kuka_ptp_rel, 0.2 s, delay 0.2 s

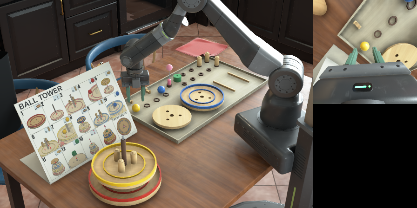R joints -48 58 72 0 49 67, 496 391 71, 0 0 -100, -32 -95 0, 47. Torso joints 478. Base. Camera -1067 1063 1152, 75 -37 -55, -44 -90 -1

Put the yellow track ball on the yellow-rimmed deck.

PTP_REL {A1 -0.06, A2 2.64, A3 -0.16, A4 -0.01, A5 -2.47, A6 0.07}
